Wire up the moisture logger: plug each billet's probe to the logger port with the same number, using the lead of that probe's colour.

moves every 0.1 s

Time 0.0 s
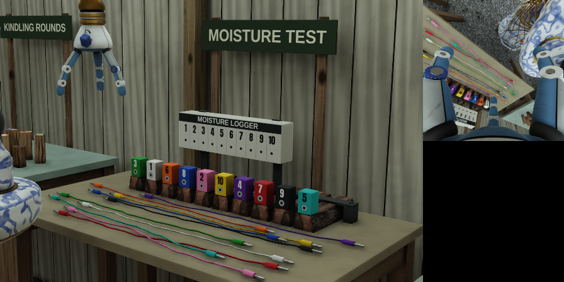C511 R433541623501600500414500552142t500418647i571541647m429541647e351482620

hold
R500499500t500506500i495497500m505497500
R500498500t500512500i490494500m510494500
Ri490494500m510494500
Rt500509499i491495499m509495499
Rt500506500i491495500m509495500
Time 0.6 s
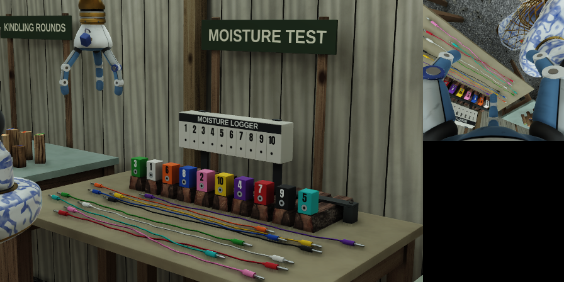C511 R433541623501600500414500552122t500430647i560534647m440534647e351482620

Rt500506500i490495500m510495500
Rt500506500i490494500m510494500
Rt500507500i490494500m510494500
Rt500507500i490494500m510494500
Rt500508500i490494500m510494500
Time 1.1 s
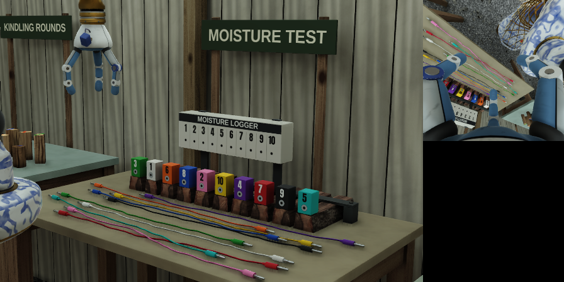C511 R433541623501600500414500552094t500440647i545526647m455526647e351482620

Rt500508500i490494500m510494500 B501499499
Rt500509500i490494500m510494500 B508496494
Rt500509500i489494500m511494500 B518490485
Rt500509500i489494500m511494500 B529483476
Rt500512500i489494500m511494500 B537478470
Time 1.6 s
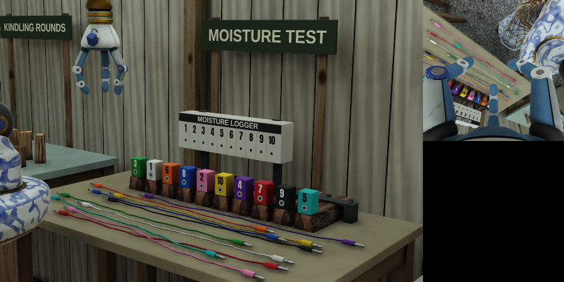C511 R439541624501600500416500555062t500454647i531518647m469518647e357482624

Rt500512500i489494500m511494500 B541476467
Rt500512500i489493500m511493500 B541476466
Rt500512500i495497500m505497500 B538478469
Rt500512500i495497500m505497500 B531482474
Rt500512500 B521488483
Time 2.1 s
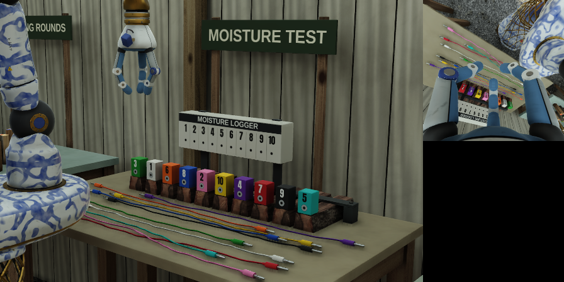C511 R460541624500600500423500564032t500472647i519511647m481511647e378482634

Rt500507497i488493495m512493495 B510495492
Rt500502500i499499500m501499500
Rt500502500i497499499m503499499
Rt500513495i487493492m513493492
Rt500500501i503502501m497502501
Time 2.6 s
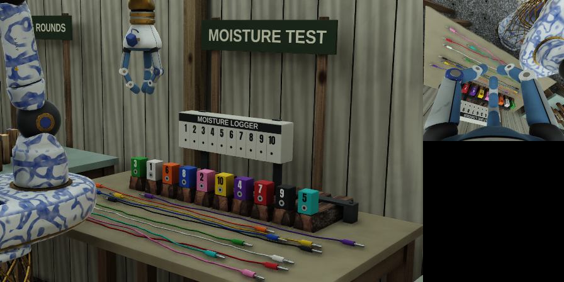C511 R462541624501600500424500565014t500482645i511507645m489507645e381482635

Rt500499501
Rt500495503
hold
hold
R503499499500504500500
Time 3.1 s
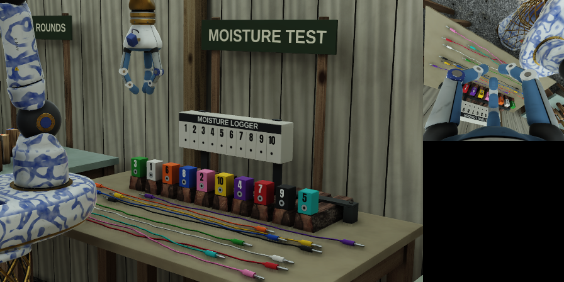C511 R462541624501600500424500565022t500481646i516509647m484509647e381482635

R506499498500508500500
R510504496500513500500
R512509495500517500500
R513512495500519500500
R513513495500519500500
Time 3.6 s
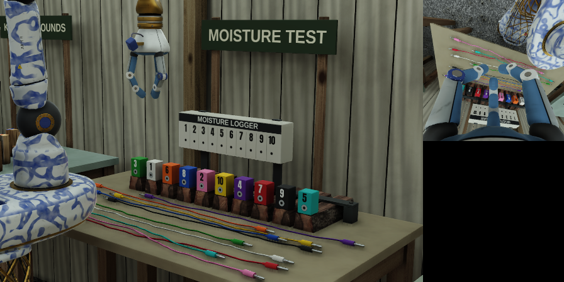C511 R467544622500600500442500582022t500481647i516510647m484510647e387481639

R513514495500519500500
R513514495499519500500
R513514496499519499500
R513515495500519499500
R513515495500519500500
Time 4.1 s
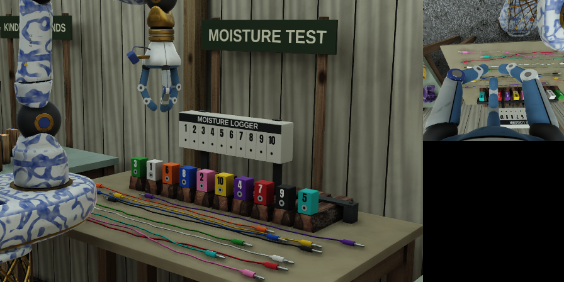C511 R474552620501600500474500597022t500481647i516510647m484510647e396480644

R514515495500519500500
R513516495500519500500
R513516494500519499500
R513516495499519499500
R513517495499519500500
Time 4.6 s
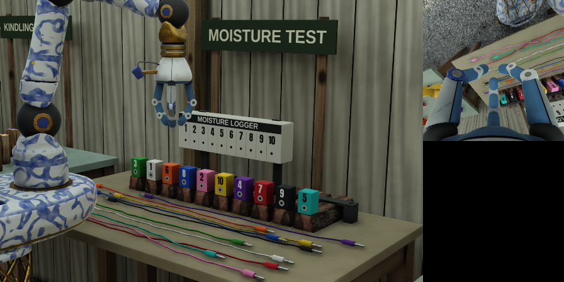C511 R481560617500600500509500600022t500481647i516510647m484510647e407482649

R514517495500519500500
R515517495500519499500
R514518495500518499500
R513518495500518500500
R514519494500519500500
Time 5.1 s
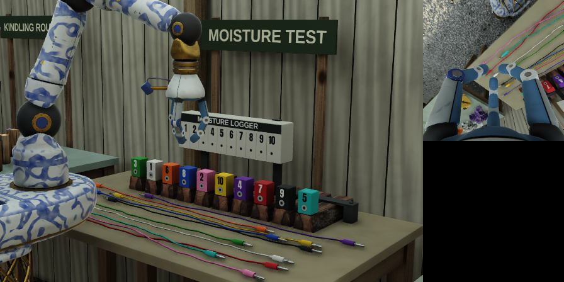C511 R487569614500600500539500592022t500481647i516510647m484510647e420485653

R515519494500519500500
R515519494500519499500
R515520495499519499500
R515521494499519500500
R516521494500519500500
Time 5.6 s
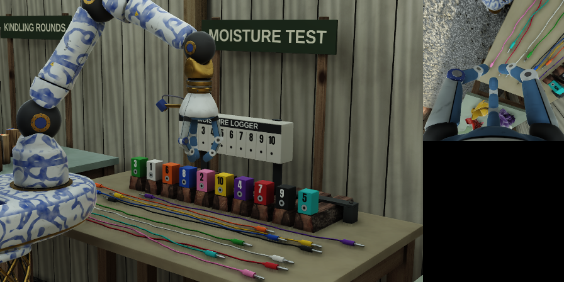C511 R496580611500600500571500571022t500481647i516510647m484510647e433491655

R517521494500519499500
R516522494500518499500
R516523494500518500500
R517524493500519500500
R518524493499519499500e525522503
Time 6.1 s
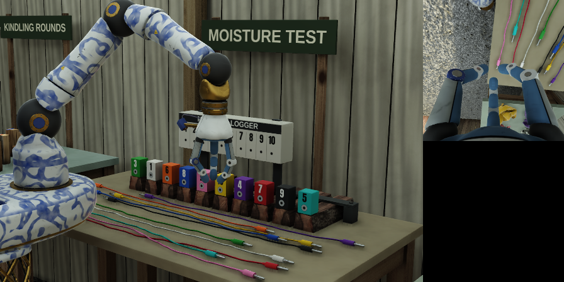C511 R505593607499600500590500543022t500481647i516510647m484510647e446501656

R518525493499519499500
R519526493500519499500
R519527492500519499500
R520529492500519500500
R521530493500518500500
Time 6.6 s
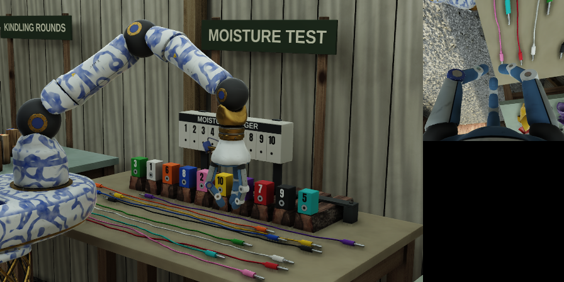C511 R515607603499600500600501509022t500481647i516510647m484510647e459514654

R522532492500519499500
R522534491499519499500
R522536491499519499500
R523537491500518499500
R519533493500515499500
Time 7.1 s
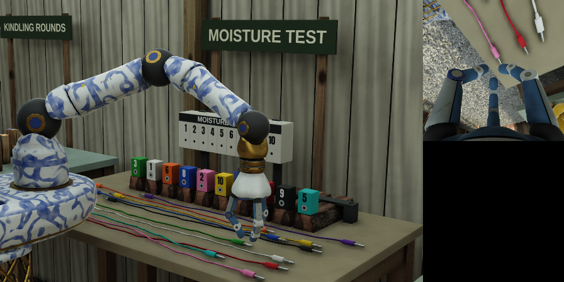C511 R527625599499600500597501475022t500481647i516510647m484510647e470533648

R512526495500511499500
R506514498
hold
hold
R500499500
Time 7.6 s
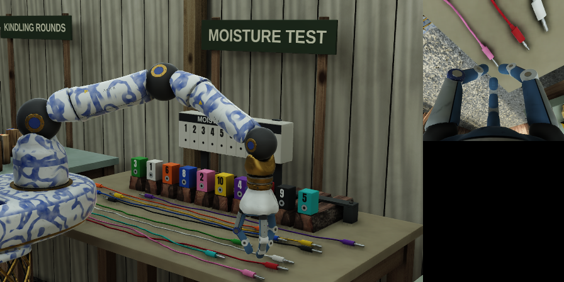C511 R530633597500600500594500465022t500481647i516510647m484510647e472539646

hold
hold
R492504507e499497511
R484510513
R484518513
R488524508
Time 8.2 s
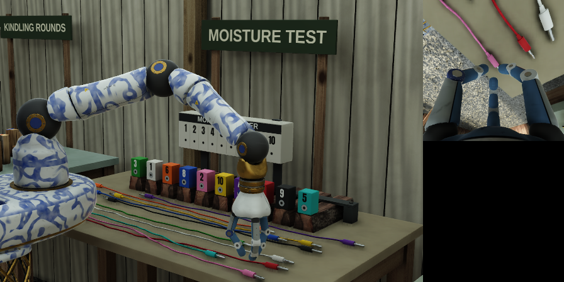C511 R525637601500600500594500465022t500481647i516510647m484510647e472537651

R493526504
R496523503
R499516501
R500511500
R500506500
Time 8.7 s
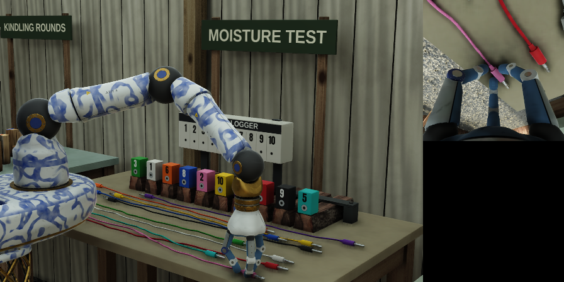C511 R523647603500600500594500465022t500481647i516510647m484510647e473542651

R500502500
hold
hold
Rt500505500i496498500m504498500
hold
Rt500505500
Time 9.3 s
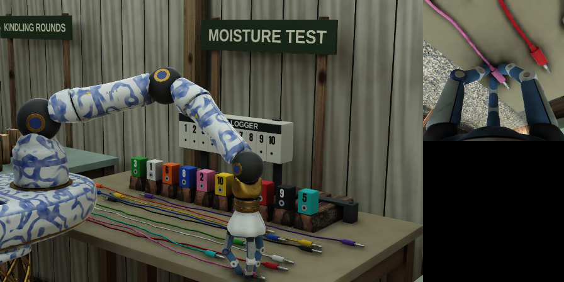C511 R524647603500600500594500465017t500485647i515509647m485508647e473542651

Rt500505500i500500499m500500499
Rt500505500
Rt500506500
Rt500503498i494496498m506497498
Rt500506496i489493495m511494496
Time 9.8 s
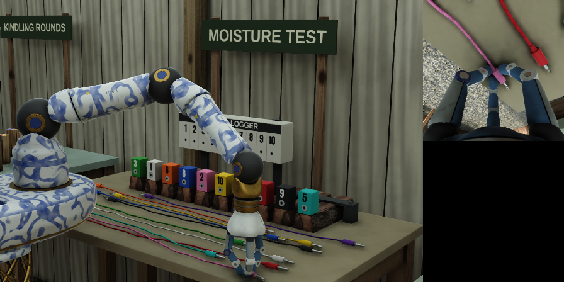C511 R523647603500600500594500465013t500489647i515509646m487507646e473542650

Rt500509494i484491492m515492493
Rm512494494
Ri485491492m510498495
Rm509498496
hold
R500498499
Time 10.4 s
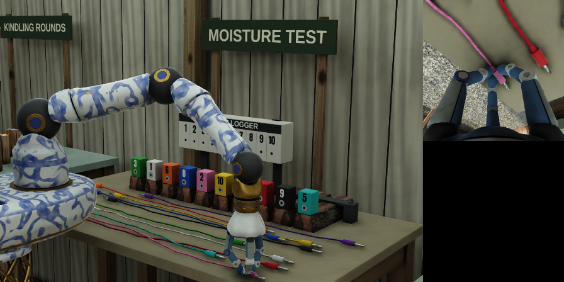C511 R523648603500600500594500465008t500490645i514508646m491502644e473542650

R499491501500498500500
R498481503500494500500
R495473512500490500500e492479514
R490468525500486500500
R485469537500483500500
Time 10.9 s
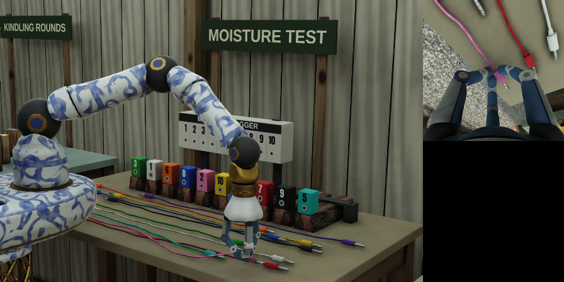C511 R521637608501600500598499478007t500491645i514509646m491502644e470533656

R482474543500483500500
R481480547500482501500
R481485549500482501500
R481489550500482501500
R481492550500483500500e477480526
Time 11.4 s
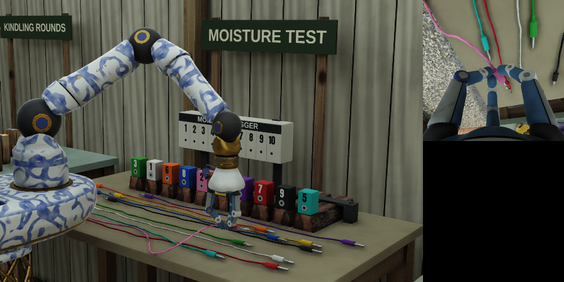C511 R512627632501600500599499511007t500491645i514509646m491502644e457516670

R481493550501483500500e477483525
R481495550501482501500e477484522
R481496550500482501500
R482497550500483500500
R482498551500483500500
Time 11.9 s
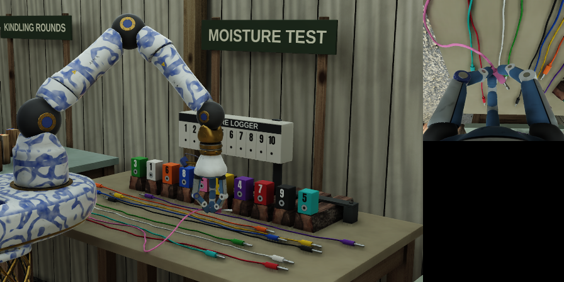C511 R502625659502600500591498541007t500491645i514509646m491502644e445508682

R482499550500482500500
R483501551501482500500
R483501551501483500500
R484502551500483500500e482500519
R484502551500483500500e483502519
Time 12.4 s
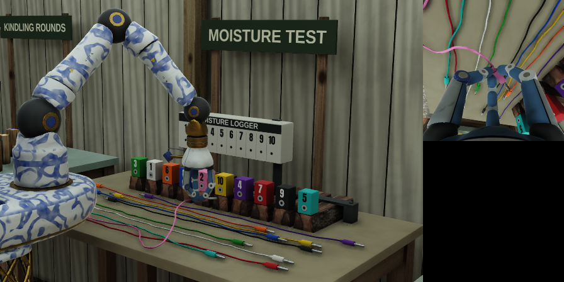C511 R493625686502600501573498568007t500491645i514509646m491502644e434505691

R485503551500482500500e485504518
R486504551501482500500
R487505551501483500500
R488505552500483500500
R491506552500482500500
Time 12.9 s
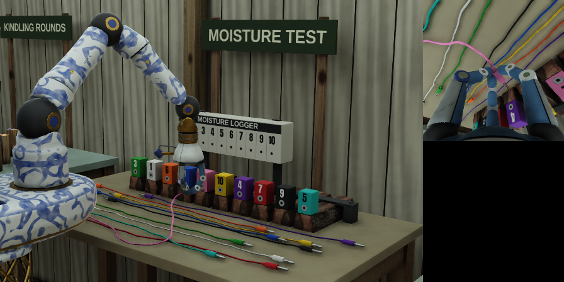C511 R486627713502600501548498588007t500491645i514509646m491502644e427508700

R494508552501482500500
R498509546501485500500
R503508535501488500500
R505506522501492499500
hold
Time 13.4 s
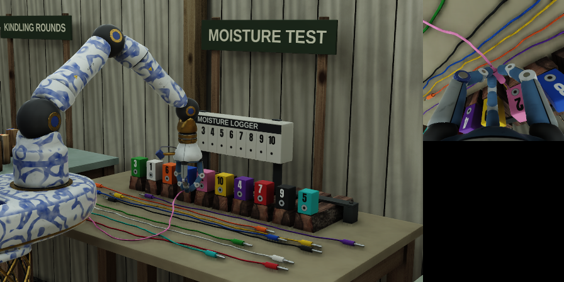C511 R486632734501600502525498597007t500491645i514509646m491502644e428516708

R501500502
hold
hold
R500500502
R501500504501499500500
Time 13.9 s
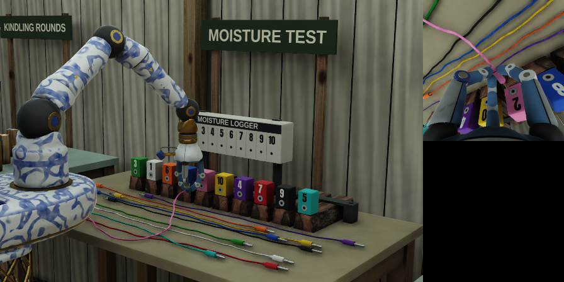C511 R486632735502600502524497597007t500491645i514509646m491502644e428516708

R503501506
R505500506500499500500
R506500507e499507506
R506500507500500499500
R504500506503500497500
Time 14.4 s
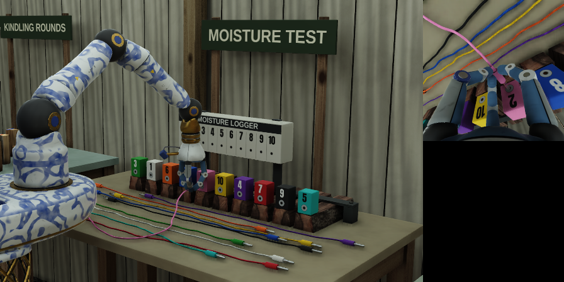C511 R488632739502600503523497597007t500491645i514509646m491502644e429519710

R503500504505500496500
R504500503504500497500
R505500505
R506500507
R506499508
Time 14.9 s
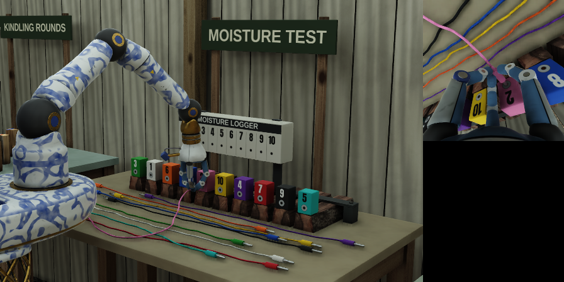C511 R490632741506600507523492597007t500490645i515508646m492501643e429519709

hold
R503499503
hold
hold
R500500500502501496500t500508496i486494493m507500497
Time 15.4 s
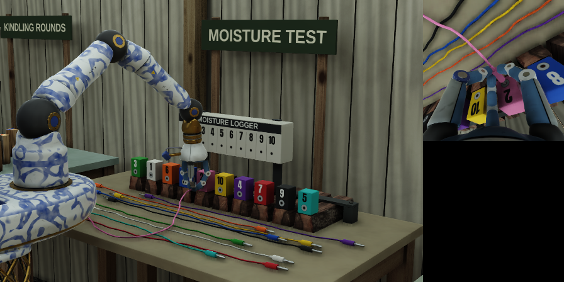C511 R491632742506600507523492597008t500489646i515507646m492500643e429519709

R498500499503502492500t500502499i492497497m501503500
R497500498505502487500t500495500i498501499m495507502
R496500498507502484500t500493501i501501500m493508503
R495501497508501483500t500492501i501501500m492509503
R495502497509501483500t500494501i500501500m494507503
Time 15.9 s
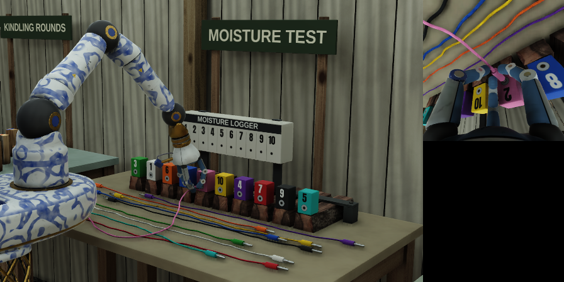C511 R490632741528594516522477595018t500483646i516509647m486507646e424512707

R495502496510500484500t500497500m497503501
R496502495511500484500t500501500m500500501
R497501495513499485500m501499499
R497500497515499487500
R497500498517498490500
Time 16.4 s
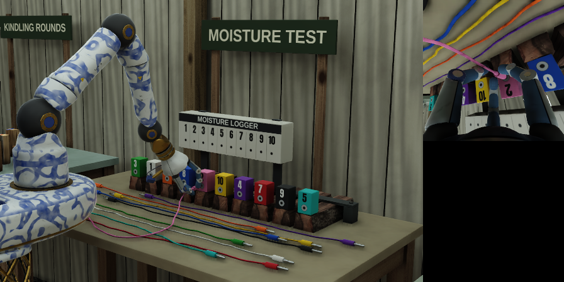C511 R488633739553578534513453588020t500482646i516509647m484510646e439509691

R496501498518498492500m500499500
R497502498519499494500
R497502497520499496500
R498503497520499498500
R498503497519500499500
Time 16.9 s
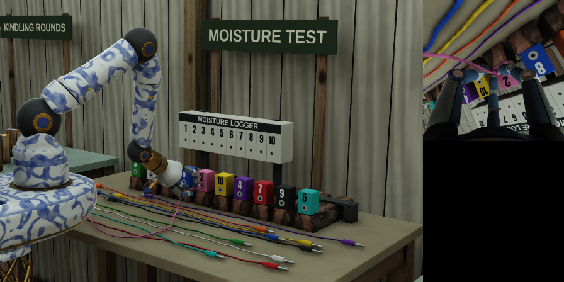C511 R487633739559557557505426567020t500482646i516509647m484509646e455519680

R499502498512500499500
Rt500499500
hold
hold
R500502497508500500500t500502500i498498500m502499500
